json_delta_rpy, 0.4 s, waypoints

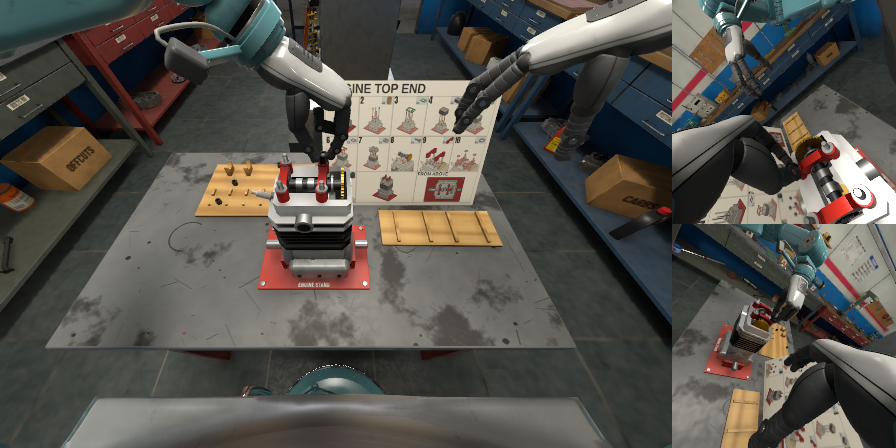R 432 -216 329, 0 0 -100, 50 87 0, 96, tips 16 -12 123, 21 105 124, 4 106 126. L 464 20 280, 0 0 -100, -12 99 0, 1, tips 19 -35 124, 16 -57 125, 6 -45 63. Base. Head 0 55. Camera 181 1 494, 57 0 -82, 0 -100 0

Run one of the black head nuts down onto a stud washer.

{"right": {"position": {"x": -0.2, "y": -0.5, "z": 0.0}, "thumb": {"thumb_x": 0.0, "thumb_y": -0.2, "thumb_z": 0.5}, "index": {"index_x": 0.1, "index_y": 0.8, "index_z": 0.5}, "middle": {"middle_x": 0.0, "middle_y": 0.1, "middle_z": 0.0}}, "left": {"position": {"x": 0.0, "y": -1.2, "z": -0.1}, "rotation": {"roll": -0.1, "pitch": -0.1, "yaw": -3.3}, "grip": 0.00, "thumb": {"thumb_x": -2.9, "thumb_y": -12.9, "thumb_z": -4.0}, "index": {"index_x": 2.0, "index_y": 13.0, "index_z": -5.0}, "middle": {"middle_x": 0.0, "middle_y": 0.0, "middle_z": -0.1}}, "head": {"pan": -0.1, "tilt": 0.1}}
